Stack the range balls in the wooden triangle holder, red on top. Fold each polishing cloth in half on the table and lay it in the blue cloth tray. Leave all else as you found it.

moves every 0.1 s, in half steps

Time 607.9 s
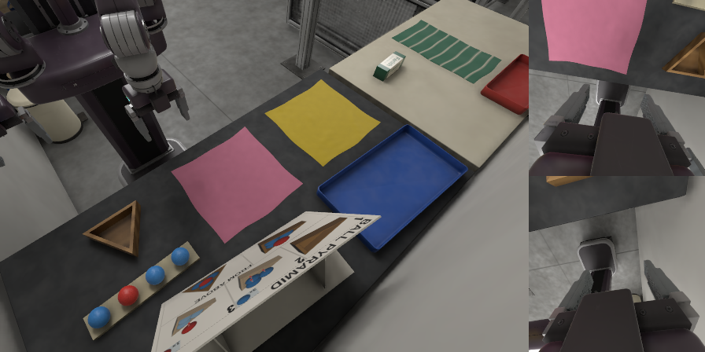C558 R363631347500600501422500437094e345523392 L444627362500600501422501437094e427536419

R499498502500500500466 L499498502500500500460
R507502498498504499500 L502502505500502500460
R518510491496508499500 L509506510500508500460
R536520481495516496500e522508467 L522516516498516499500
R555532468494526494500e533516454 L533524522498524499500
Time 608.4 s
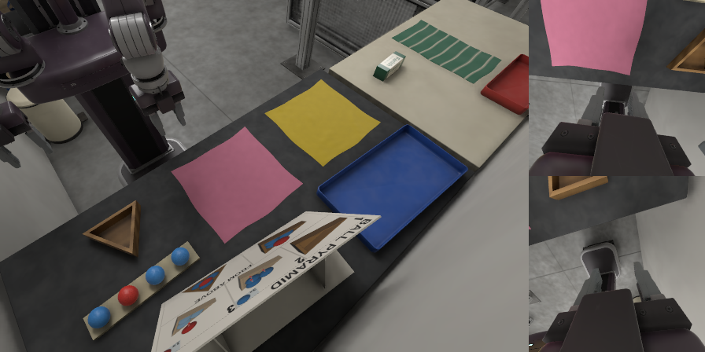C558 R368634344501600498417500445060e347524388 L447629364501600500417501444044e428536419

R566540461492534491500e540524450 L539532528500530500500
R571542459491536490500e542530453 L541534529500532500500
R574542458489536488500e545532454 L540532531500534500500
R573542460489534488500 L540532531500534500500
R571542459492534487500 L539532528498532499500
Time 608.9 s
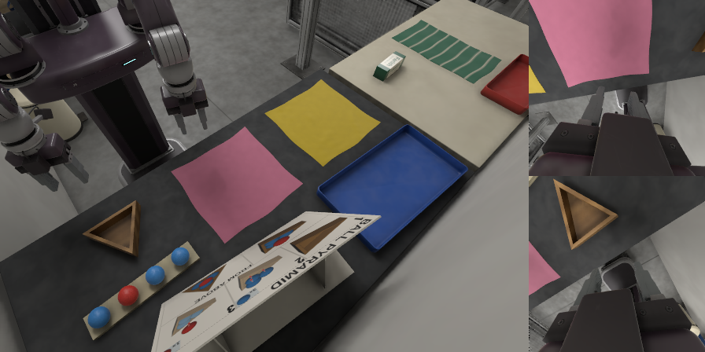C558 R387646332507599489404504474060e359533375 L459639371500600500404500473044e434538420

R569540458492534487500 L539532528498530499500
R557534464493528489500 L531526526501526498500
R539522478494520492500 L521518518501518498500
R521510488496510494500 L511508510500510500500
R508502496498504495500
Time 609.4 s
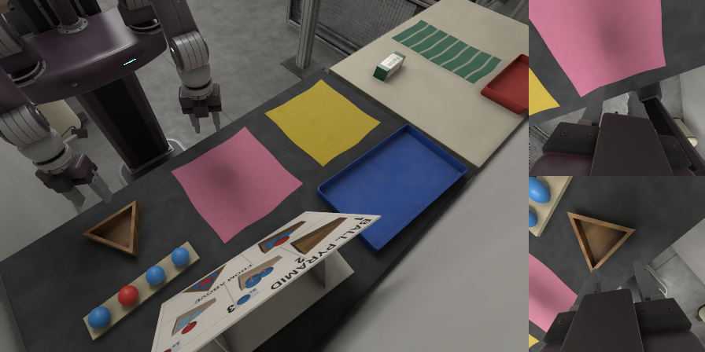C558 R399653325511598483401510493060e368541368 L465644375499600500401499490044e439541420

hold
hold
hold
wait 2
R499496502 L499498504
hold
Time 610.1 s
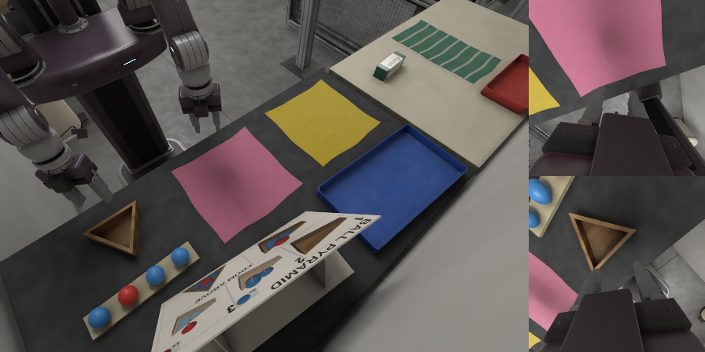C558 R399653325512598483401511493060e367541368 L465644376500600500401500490044e439541420

hold
L497498501
R499498502 B503501500
B512505500
B525510500
L507502498500500500500 B537515500
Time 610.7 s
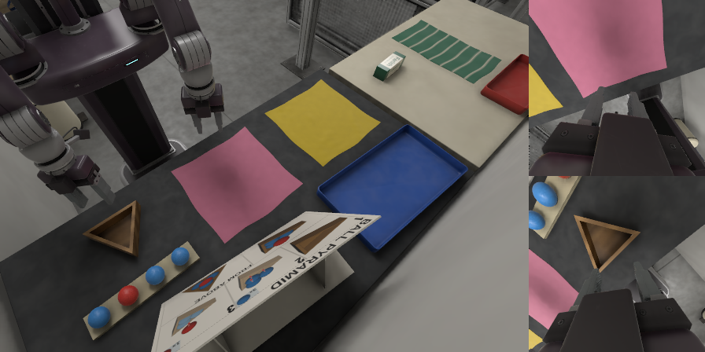C558 R402653323513598483401512493060e372541366 L468643373500600500401500490044e444541417

B546519499
B553521499
B557523499
B558523500
B556523500
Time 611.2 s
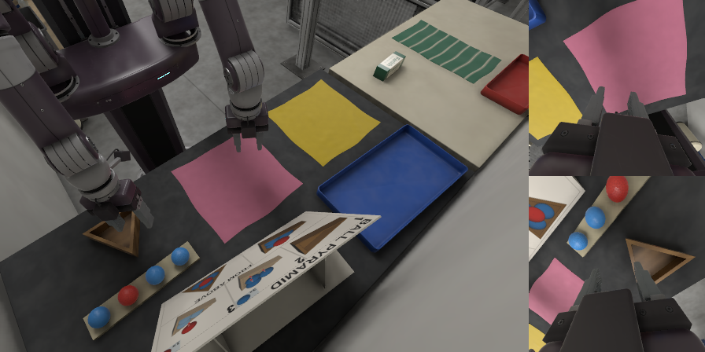C558 R430653307512598483401511493060e399541351 L496644357500600500400500490044e471541402

B552521500
B545518499
B535514499
R494496504500500500500 B524510500
B512505500
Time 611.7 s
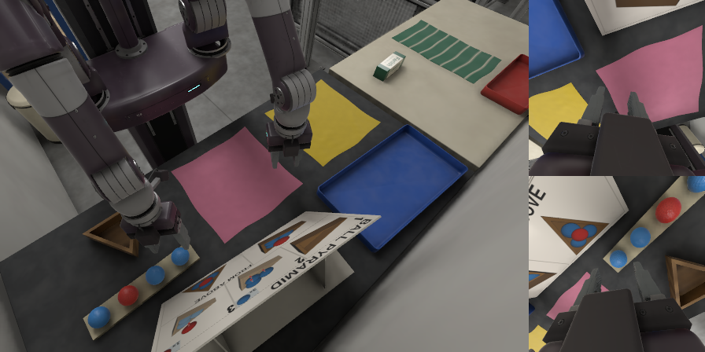C558 R450653296512598483401511493060e419540339 L517644346500600500400500490044e491540391

hold
hold
L497498501
hold
hold
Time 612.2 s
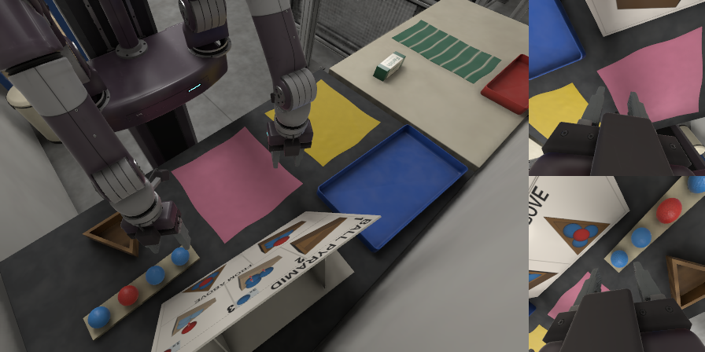C558 R451653296512598483401511493060e420541339 L517644346500600500400500490044e492541390

hold
hold
hold
hold
R497516501
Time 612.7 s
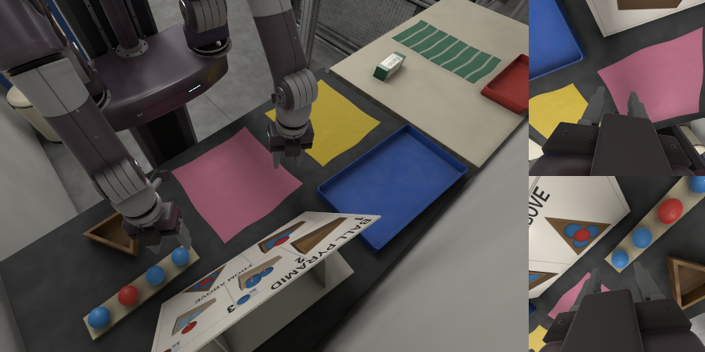C558 R451653295512598483401511493060e420540339 L517644346500600500400500490044e492541390

R497534501
R496550499
R496560499
R499550497
R501534498
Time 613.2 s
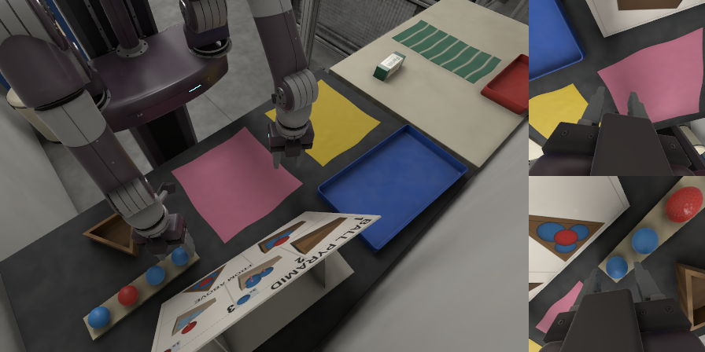C558 R451666295512598484401511493060e424549333 L518644345500600500400500490044e492541390

R500516500
R499504502
hold
R499498502500498500470
hold
